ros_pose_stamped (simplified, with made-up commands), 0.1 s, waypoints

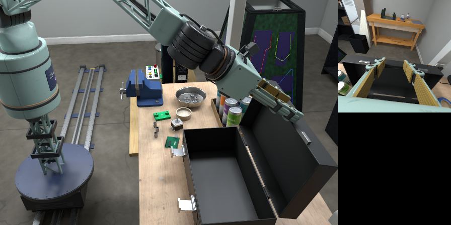R 1018 -767 1232, 82 0 -57, 0 -100 0, 69. Base. Camera 634 -1417 1713, 7 80 -59, 100 -9 0
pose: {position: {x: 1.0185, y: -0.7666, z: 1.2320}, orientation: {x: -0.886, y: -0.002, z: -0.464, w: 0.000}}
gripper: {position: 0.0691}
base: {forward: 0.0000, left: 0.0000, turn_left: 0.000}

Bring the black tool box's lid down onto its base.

pose: {position: {x: 0.9747, y: -0.7674, z: 1.2379}, orientation: {x: -0.888, y: -0.002, z: -0.460, w: 0.000}}
gripper: {position: 0.0570}
base: {forward: 0.0000, left: -0.0010, turn_left: 0.000}
